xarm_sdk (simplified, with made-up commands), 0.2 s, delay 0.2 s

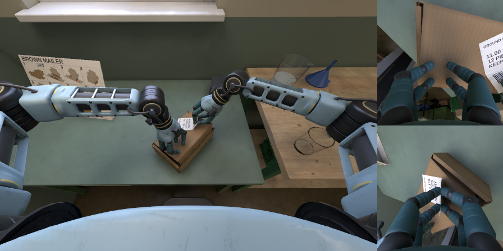R 463 -37 132, -4 52 -85, -14 -85 -51, 0, tips 19 -4 130, 19 7 130, -19 6 131, -19 -5 130. L 341 47 125, -13 -22 -97, 86 -50 0, 22, tips 18 19 131, 19 -19 131, -19 -19 131, -19 20 131. Base. Head 0 57. Camera 123 0 608, 54 0 -84, 0 -100 0
right.set_servo_cartesian([462.7, -37.2, 131.8, -149.1, 6.1, -5.8])
right.set_gripper_position(0)
right.move_thumb(18.7, -3.8, 130.4)
right.move_index(18.6, 7.3, 130.4)
right.move_middle(-18.6, 6.1, 130.8)
right.move_ring(-18.6, -5.1, 130.5)
left.set_servo_cartesian([341.5, 46.9, 124.6, -179.8, 14.9, 59.9])
left.set_gripper_position(166)
left.move_thumb(18.5, 19.3, 131.3)
left.move_index(18.6, -18.7, 131.3)
left.move_middle(-18.6, -19.3, 131.1)
left.move_ring(-18.6, 19.6, 131.4)
base.move(0.0, 0.0, 0.0)
head.move(-0.1, 57.2)

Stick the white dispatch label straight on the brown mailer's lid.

right.set_servo_cartesian([460.1, -40.8, 126.9, -145.4, 3.7, -6.2])
right.move_thumb(18.5, 8.6, 123.9)
right.move_index(18.6, -9.6, 121.1)
right.move_middle(-18.6, -13.0, 120.2)
right.move_ring(-18.6, 12.2, 120.9)
left.set_servo_cartesian([339.0, 44.2, 112.3, -180.5, 10.5, 59.2])
left.set_gripper_position(172)
left.move_thumb(18.7, 20.1, 131.4)
left.move_index(18.6, -18.8, 132.0)
left.move_middle(-18.6, -18.9, 131.4)
left.move_ring(-18.6, 19.7, 131.3)
head.move(0.0, 57.2)
